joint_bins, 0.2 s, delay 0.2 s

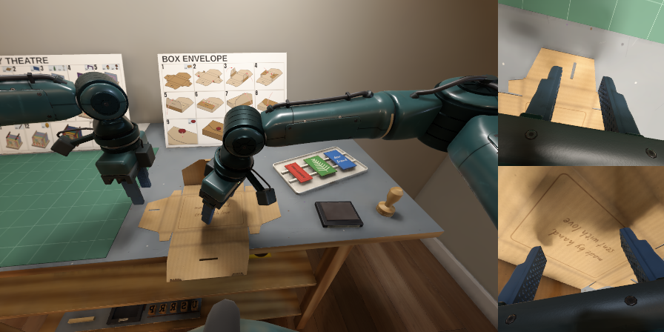R joints 101 22 -98 108 89 -67 32, 419 26 32, 17 27 -95, -83 56 1, 80. L joints 116 43 -112 105 105 -83 -33, 448 194 61, 2 4 -100, 100 -1 2, 40. Torso joints 253. Base. Head -6 38. Camera 115 -9 373, 78 -8 -62, -10 -99 0

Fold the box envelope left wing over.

119 130 132 118 139 125 69 185 122 131 125 131 120 133 130 94 128 128 128 128 128 128
